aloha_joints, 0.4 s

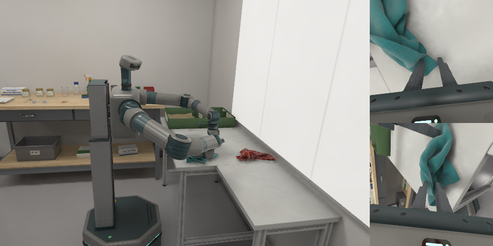R joints 79 65 -94 111 129 -54 16, 496 -202 841, -13 75 -64, 12 -63 -77, 20. L joints 85 5 -93 79 87 -81 -111, 624 -90 796, -1 -7 -100, 9 99 -7, 36. Torso joints 611. Base. Camera 78 -1640 1536, 21 93 -31, 98 -20 4
[1.482, 0.087, -1.628, 1.375, 1.519, -1.418, -1.940, 0.28, 1.377, 1.130, -1.642, 1.930, 2.248, -0.947, 0.279, 0.16, 0.611, 0.000, 0.000, 0.000]

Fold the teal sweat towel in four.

[1.474, 0.092, -1.627, 1.376, 1.514, -1.407, -1.943, 0.28, 1.384, 1.126, -1.651, 1.935, 2.247, -0.937, 0.284, 0.16, 0.610, 0.000, 0.000, 0.000]
